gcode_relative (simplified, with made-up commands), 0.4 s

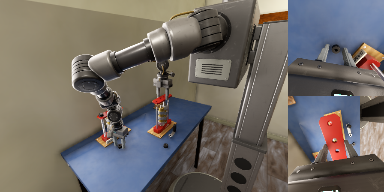R 343 41 232, -1 0 -100, -100 1 1, 52. L 437 349 18, 0 0 -100, 97 26 0, 44. Base. Camera -82 706 553, 61 -70 -37, -76 -64 -5

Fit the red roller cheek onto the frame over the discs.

T1 G91 G1 X-0.5 Y-0.4 Z-17.6 A0.0 B0.0 C0.0 S41.4
T2 G91 G1 X0.1 Y0.2 Z-0.8
